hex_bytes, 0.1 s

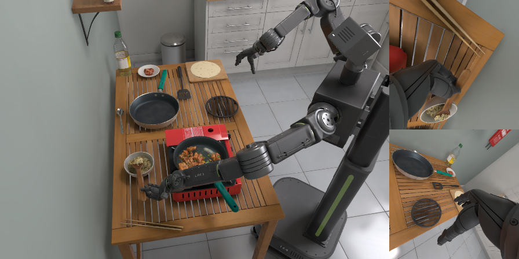R 229 807 1209, 0 100 0, -70 0 72, 81, tips 13 -10 103, 18 89 104, 3 90 105, -11 90 102, -24 88 86. L -207 1028 683, -96 12 26, -11 -99 6, 0, tips 11 -31 104, 18 -41 105, 4 -43 104, -11 -41 102, -24 -40 92. Camera 1108, 0 71 71, 100 1 0

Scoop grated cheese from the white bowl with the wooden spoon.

8008008008008008000008008008008008008008008008008008008008008008008118137F47E27F47B8FFF800800800800800800800800800800800800800800800
